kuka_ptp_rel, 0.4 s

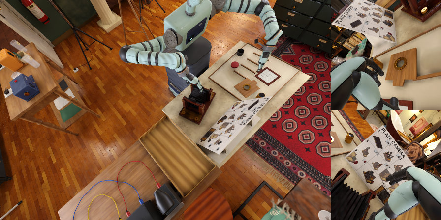R joints 63 119 -34 126 -96 64 -168, 459 -341 291, 0 0 -100, 98 17 0, 81, tips 13 -10 103, 18 89 104, 3 90 105. L joints 74 58 -52 94 106 -69 8, 589 139 118, -2 0 -100, -53 85 1, 33, tips 13 -8 92, 13 -71 93, 5 -37 62. Torso joints 145. Base. Camera 807 -663 1037, -43 13 -89, 64 74 -20

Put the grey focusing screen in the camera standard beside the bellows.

L: PTP_REL {A1 -3.95, A2 -1.55, A3 3.79, A4 -9.43, A5 13.57, A6 -6.95, A7 -26.44}
L: GRIP(33.1)
